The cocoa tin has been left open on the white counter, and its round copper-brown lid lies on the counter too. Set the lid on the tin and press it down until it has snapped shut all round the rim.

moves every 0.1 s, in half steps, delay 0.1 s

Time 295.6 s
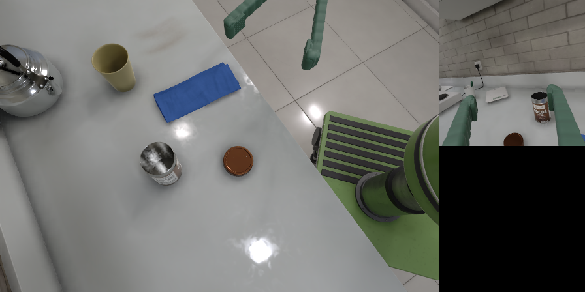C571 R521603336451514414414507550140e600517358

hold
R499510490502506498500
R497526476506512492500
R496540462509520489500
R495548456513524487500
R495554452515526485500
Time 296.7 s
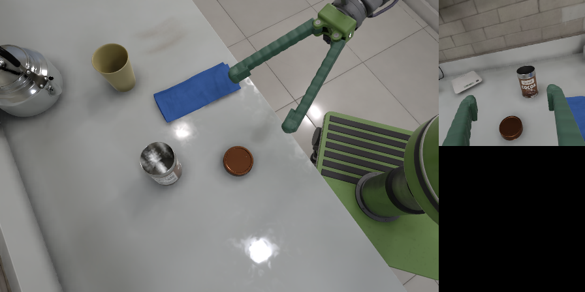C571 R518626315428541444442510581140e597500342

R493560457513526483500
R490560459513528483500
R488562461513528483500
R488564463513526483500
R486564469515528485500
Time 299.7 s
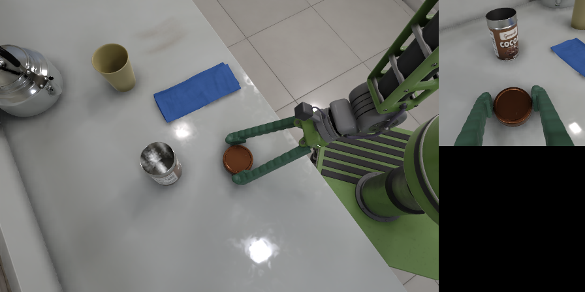C571 R509660299427568489486500599081e572508307

R478418497500500504500
R466414496500500504500
R458418495500500506500
R448424495500500508500
R440430492498500508500
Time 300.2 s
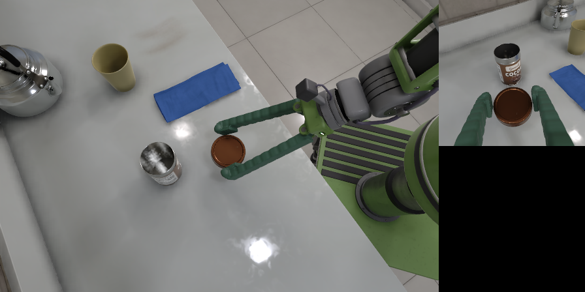C571 R500638298424565490486500599081e582491302

R428440490498500508500
R424454491500500508500
R432472492500500506500
R446488493500500504500
R470496496
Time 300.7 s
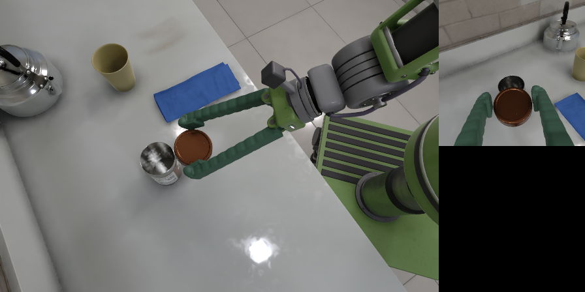C571 R482628296421561489486500599081e583488298

R492498500500500502500
hold
hold
R480504497500500508500
R460508494499500516500
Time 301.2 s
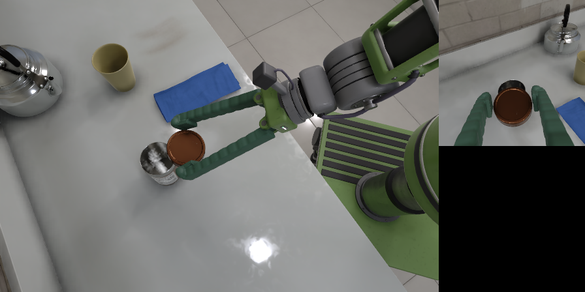C571 R479627295420558488486500599081e581490298

R450514491497500520500
R450518493497500520500
R462520496
R472518496500500504500
R480510495
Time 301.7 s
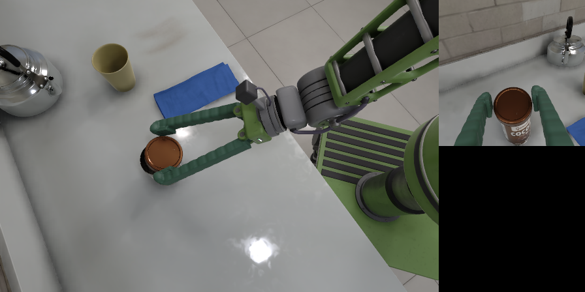C571 R468632294413548487486500599081e573502298

R486504497
R488500499
R490500499500500498500
R492504500501500490500
R492508498503500480500
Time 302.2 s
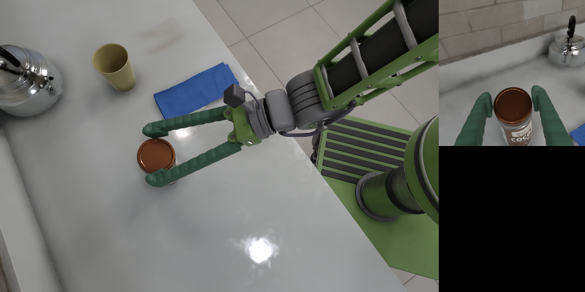C571 R464633293415551488486500599081e572502297

R494510500503500476500
R496510500503500478500
R500510500503500482500
R500508500503500486500
R500506500501500490500
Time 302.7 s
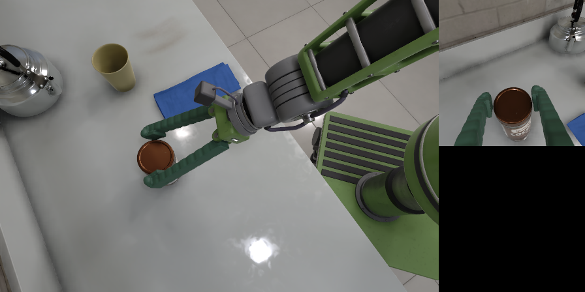C571 R464636293425566489485500599081e574499295

R500504500
R500504500500500498500
hold
hold
hold
R500508500
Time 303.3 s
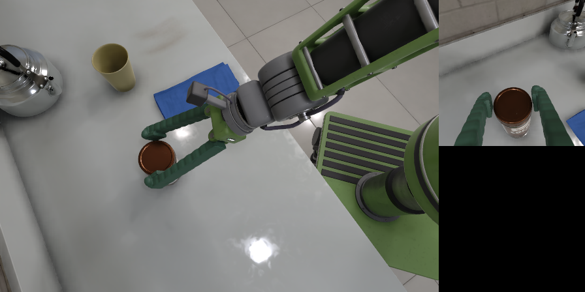C571 R464636293427568489485500599081e574498294

R502516500
R500518502
R502520502
R502524502
R502528500
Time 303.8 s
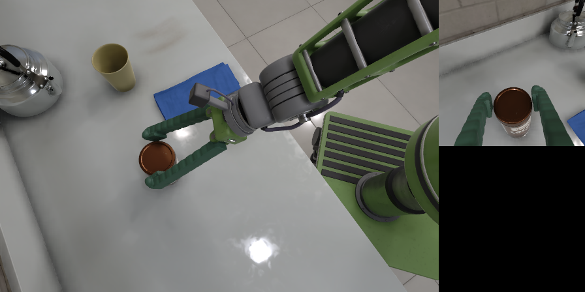C571 R464637293427567489485500599081e574500295

hold
hold
R502516502
R502506502
R502504502
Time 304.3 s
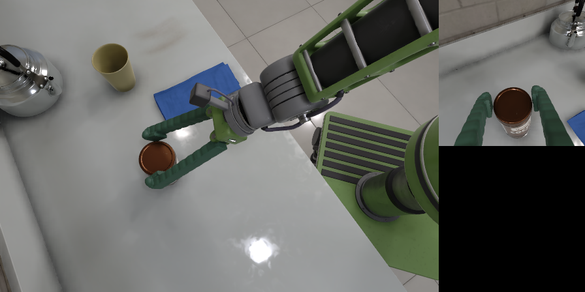C571 R464637293427567489485500599081e574499295

R502504500
hold
hold
R502504500502500500516
hold
R502504500500500498500
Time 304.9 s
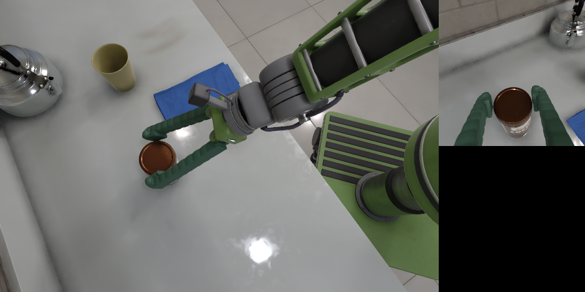C571 R464637293427567490486500599081e574499294

hold
hold
hold
R500492500
R504476502
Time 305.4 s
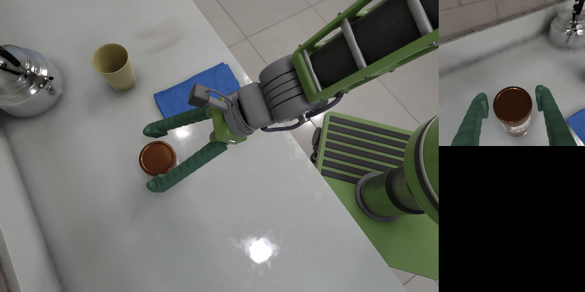C571 R464638293427568489486500599097e574499294

R506468502
R506474502
R500486500
hold
hold
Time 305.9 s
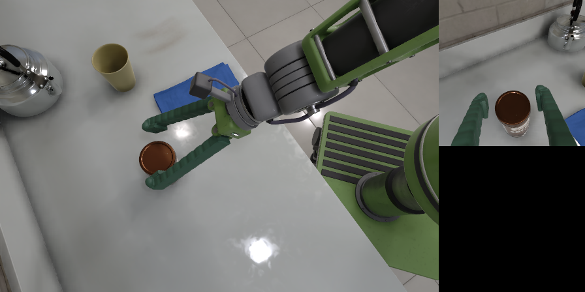C571 R465632293427568489486500599097e577495294

R500500500
hold
R500500500500500500460
R500500500500500500460
R500500500500500500460
R500500500500500500460
R500500500500500500461
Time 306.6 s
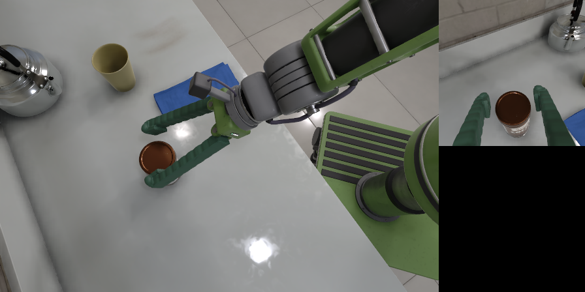C571 R465632293427568489486500599081e577495294

hold
hold
hold
hold
hold
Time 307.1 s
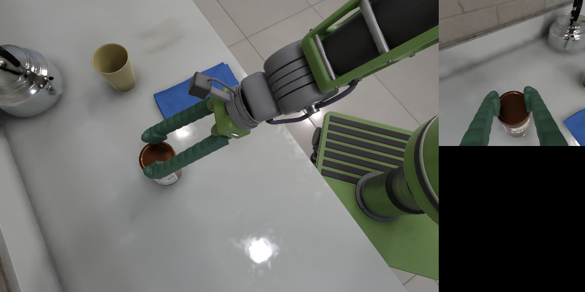C571 R465632293427568489486500599050e577495294

R500504500
R502512500
R502520500
R502522500
R502532500
R504540500
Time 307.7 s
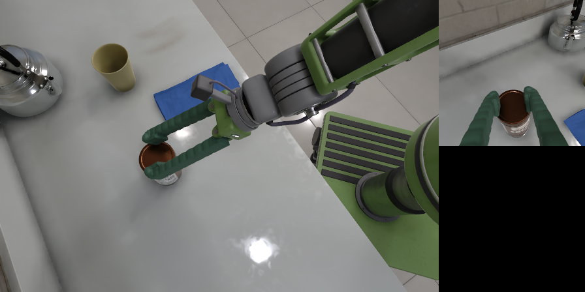C571 R465633293426567489485500599050e576496295

R504546500
R504552500
R504554500
hold
hold
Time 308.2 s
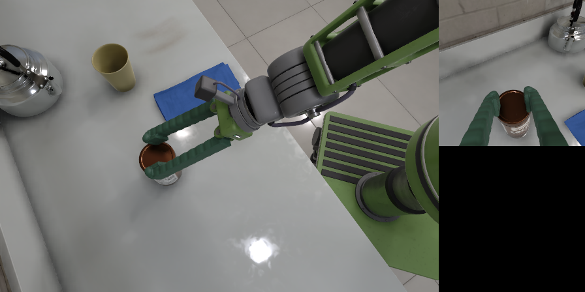C571 R465633293425566489485500599050e576497295

R516534503500500494540
R530514504500500494540
R550488507500500494540
R562462508500500496540
R558440507500500500540
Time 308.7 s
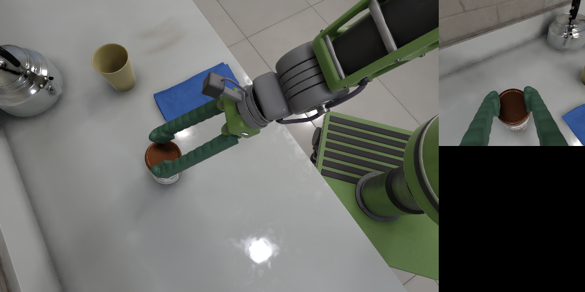C571 R472631294427567489485500599054e581490295

R558440507500500498540
R552450507500500498540
R540462506
R520480503
R506494500
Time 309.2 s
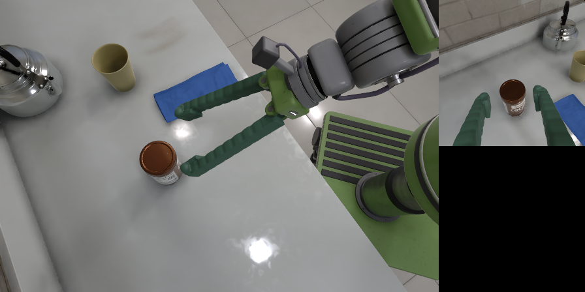C571 R485617296427567489486500599097e593478295

hold
hold
hold
hold
hold
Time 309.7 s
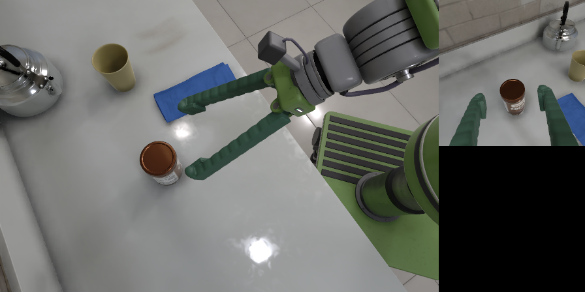C571 R486617296427568489486500599105e593478295

hold
hold
hold
hold
hold
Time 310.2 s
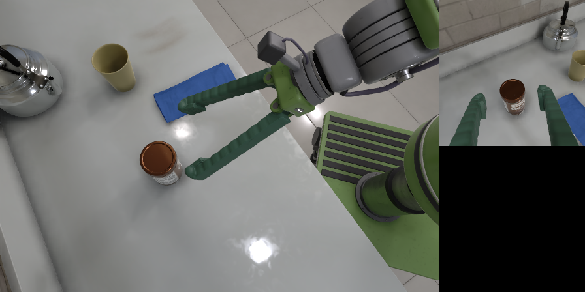C571 R486617296427568489486500599105e593478295

done
